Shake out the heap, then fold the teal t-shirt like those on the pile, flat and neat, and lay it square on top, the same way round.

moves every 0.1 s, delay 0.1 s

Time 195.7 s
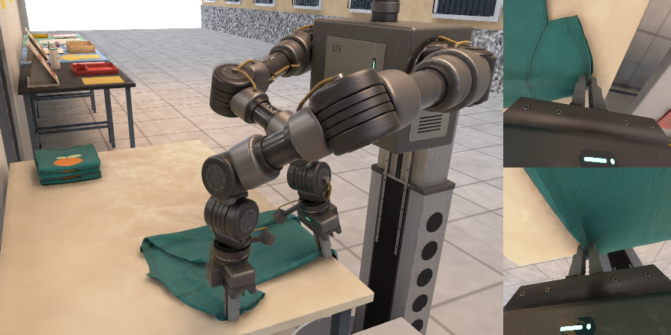C521 R546645480525596511458500591003e489554512 L492646425500600500542500409003e536539403

hold
hold
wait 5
R499497501 L499490501
R499492501 L498478504
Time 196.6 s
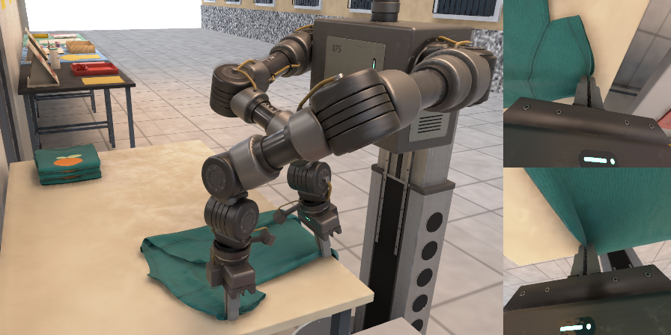C521 R546645480525596512458500591003e489554512 L492645425500600500542500409003e536538403

R499488502 L497470506
R499487503 L497470507
R498488504 L495472510
R497489505 L493474514
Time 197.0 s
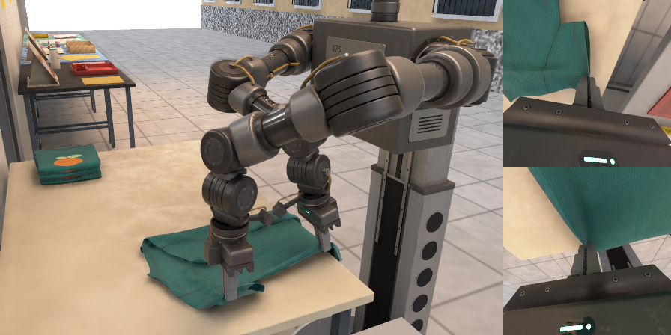C521 R545640481525596512458500591003e487551513 L491633428499600500542500409003e536531403

R497490506 L492476516
R497491507 L491476518
R497492508 L490479520
R496492509 L488481523e487486518
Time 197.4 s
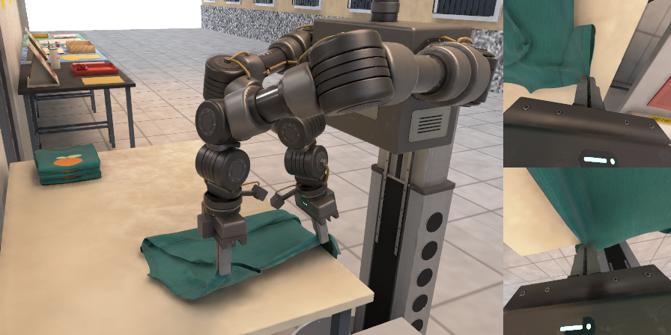C521 R544636484525596512458500591003e485549515 L487623435500600500542500409003e533525407

R495493509 L487483524
R495493509 L487483524
R495495510 L487487526
R495496510 L486491528
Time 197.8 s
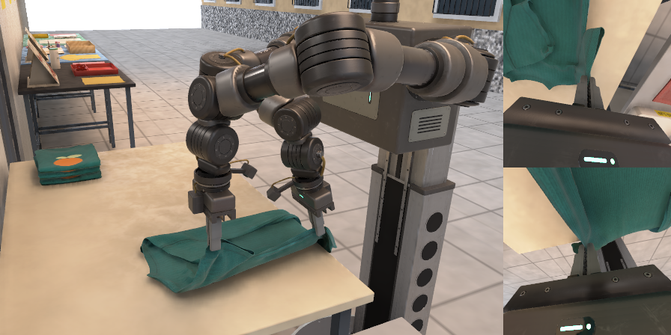C521 R542633487525596512458500591003e481547517 L482617445500600500542500409003e528521415

R495497511 L485493529
R494497511 L485494529
R495499511 L485497530
R495500510 L485502529
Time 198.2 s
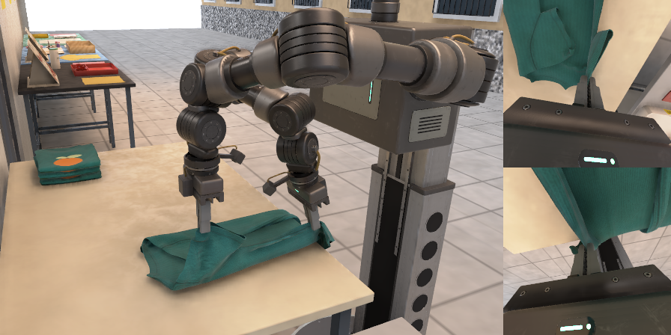C521 R539632492525596512458500591003e478546520 L476614457500600500542500409003e522520425

R495501511 L485504528
R495501511 L485505528
R495503510 L487508527
R495504509e494500507 L488511526
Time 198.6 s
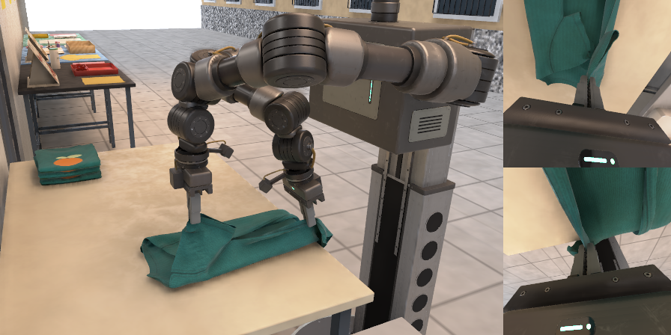C521 R537633496525596512458500591003e475547524 L470617468500600500542500409003e516523436

R496505509e494500507 L487513524
R496505509 L488514523
R496506508 L489517521
R497507507 L491519519
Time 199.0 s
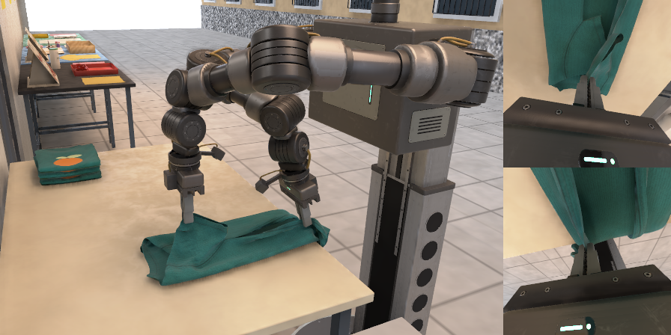C521 R535635499525596512458500591003e473548526 L464623477500600500542500409003e512529446

R497508506 L492521517
R497508506 L492521515
R498508504 L494523511
R499508503 L496525509
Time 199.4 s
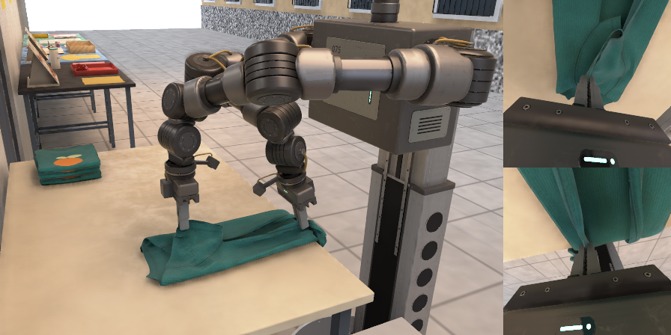C521 R534638502525596512458500591003e472550528 L461631483500600500542500409003e510536455

R499509502 L497526507
R499509502 L497524505
L498515503
R500502501
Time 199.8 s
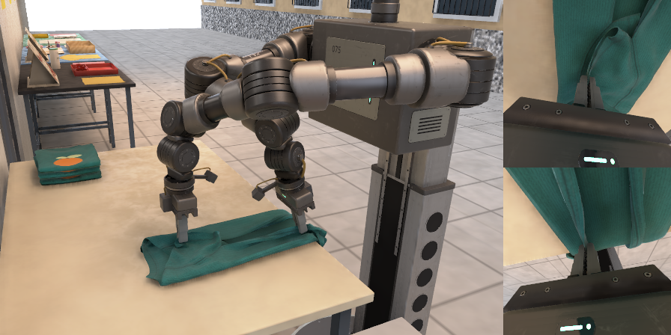C521 R534642503525596512458500591003e472553529 L460641486500600500542500409003e509544460

hold
hold
hold
hold
hold
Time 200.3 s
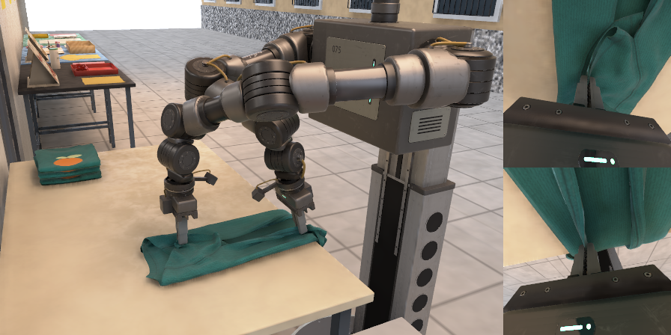C521 R534642503525596512458500591003e472553529 L460641486500600500542500409003e509544459

hold
R499500502500500500511 L499500502500500500512
R498500505500500500525 L498499505500500500527
R497500507 L497499507
R497498507500500500520 L497498507500500500527
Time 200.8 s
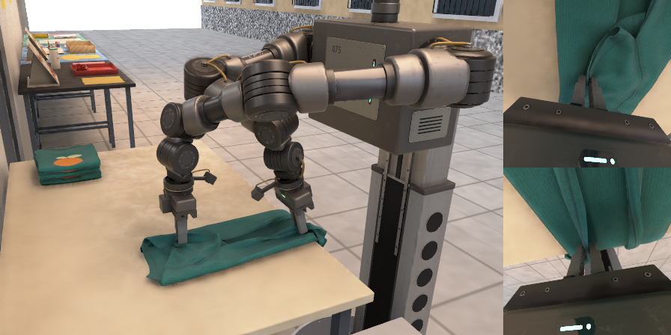C521 R533642504525596512458500591026e471553530 L459640487500600500542500409023e509544462

R496491506 L498491504
R497483505500500500504 L498483502500500500505
R497479504 L498477501
R498480504 L499478502
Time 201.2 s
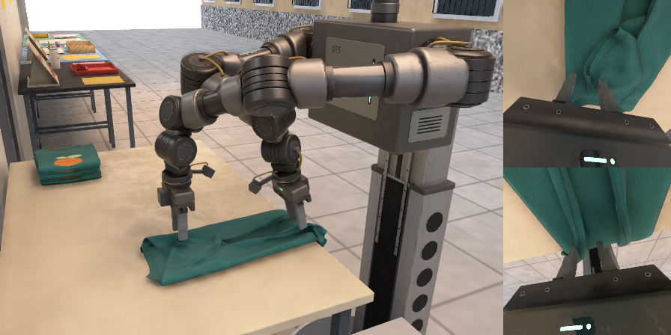C521 R532636506525596512458500591036e469549532 L458635488500600500542500409040e509540462

R498487503 L500486502
L500495501
hold
hold
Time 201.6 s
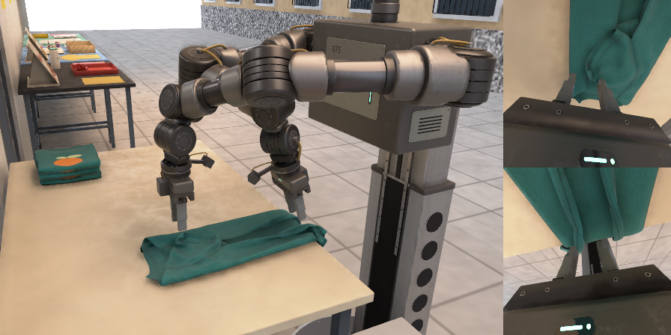C521 R531633507525596512458500591036e468546533 L458631489500600500542500409040e509538462

hold
R485497507500504502503 L502497490500495500500e501495490
R469494514500508503506 L504495479500490500504e502491479
R461492518500510504500 L505494473500488500500e503492472
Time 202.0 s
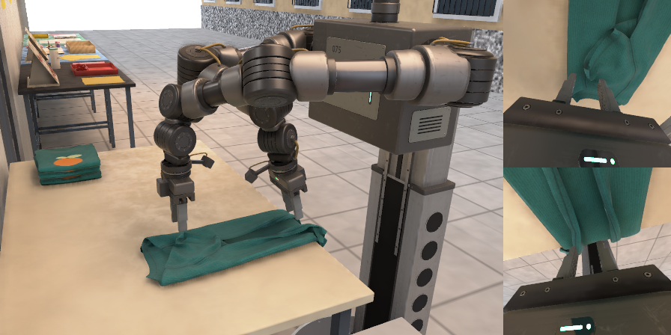C521 R526632510523597510463499593042e464544538 L459630485500600500548500412042e509536458

R460492518500510504503 L505494474500488500503
R461492517500509505500 L505493474500488500500
R461492517501509505503 L506493473500488500500
R461492518501510505500 L506494474500487500500
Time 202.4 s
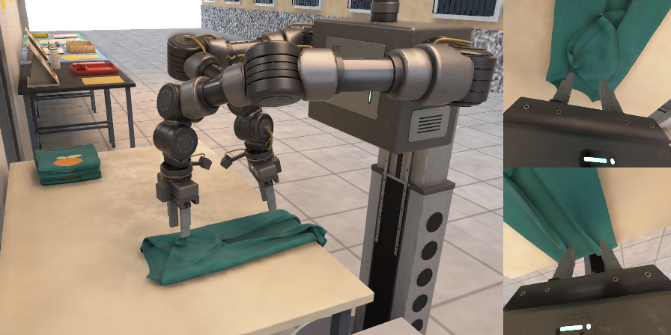C521 R509629516519598508476497597048e457539552 L461628474500600500562500421045e511534447

R461492518501510504500e488483534 L506494474500487499504
R461492518500510504500 L505494474500488499500
R461493515500510505504 L505494474500488500500
R460496505500510505500 L505497477500489500500
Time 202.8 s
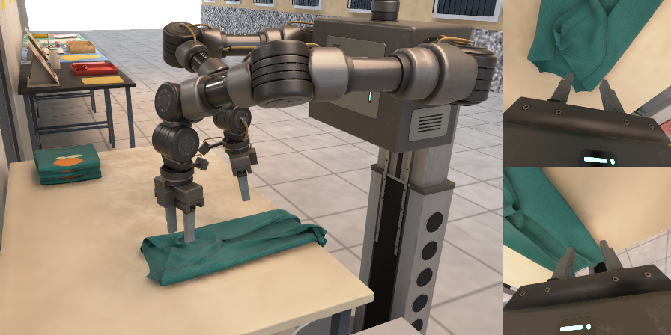C521 R493626523514599505490496599052e453533566 L463625464500600500575500433049e514533438

R457498494500511504500 L503498479500489500504
R456499487500512503500 L502500480500490500500
R455500486500512503503 L502500480500490500500
R456500487499512504500 L502500481500490500500
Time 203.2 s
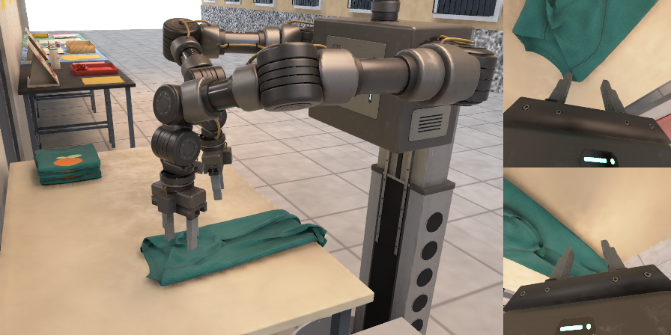C521 R476625520510599504507496600055e452532570 L465625455500600500584500445053e516533432

R456500487499513504500 L502500481500490500503
R456500487499513504500 L502500481500490500500
R456500487499512504504e502496492 L503500481500490500500
R457500487500512504500e502496490 L502500481500490500500
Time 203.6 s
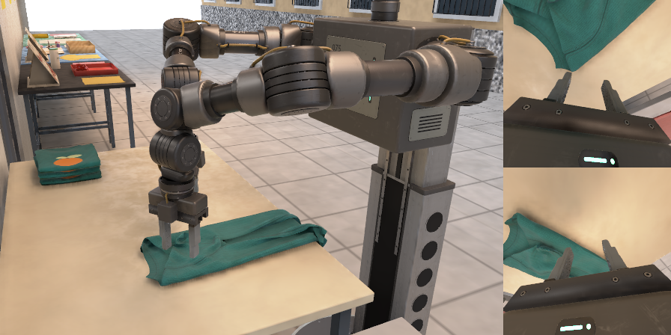C521 R458625514506600501524497597059e452531569 L465625448500600500591500458056e519534427

R456499486499512504500 L502500480500489500503
R456500486499512504500 L502499480500489500500
R458499488499511504500 L502499482500490500500
R474500492500508502500 L501500489
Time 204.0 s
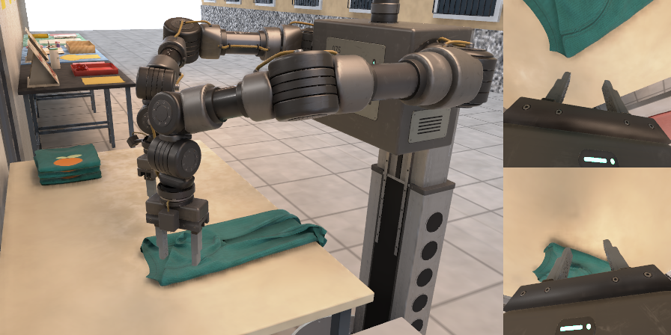C521 R440625509501600500540500592059e454532563 L466625440500600500596500472059e521535423

R489500497 L501500495500498500500
hold
hold
L500500501
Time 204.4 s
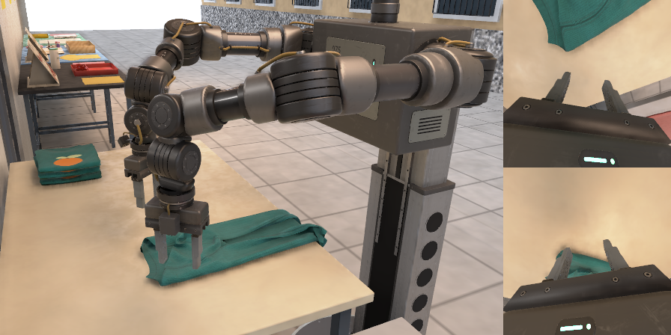C521 R437625508500600500543500590059e454532562 L467625439500600500596500474059e521535422

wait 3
L500500500
hold
hold
R501504493500506500500 L496503505500493499500
